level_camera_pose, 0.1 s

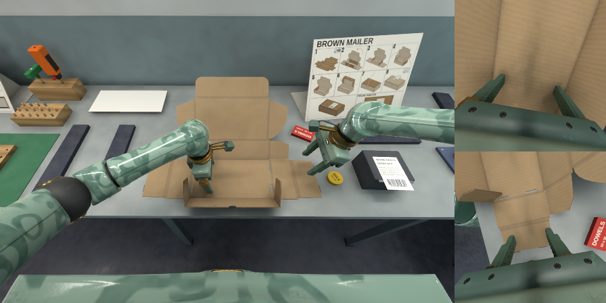R 259 522 325, -31 95 2, 0 -2 100, 61. L -58 585 311, 14 99 0, 0 0 -100, 99. Base. Head 0 55. Camera 601, 0 82 57, 100 0 0
R565631331469595502500498600061 L485646328514599500500500400099 B500500500 E500500

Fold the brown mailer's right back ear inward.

R565636341456589491496507600061 L485649328514599499500499400100
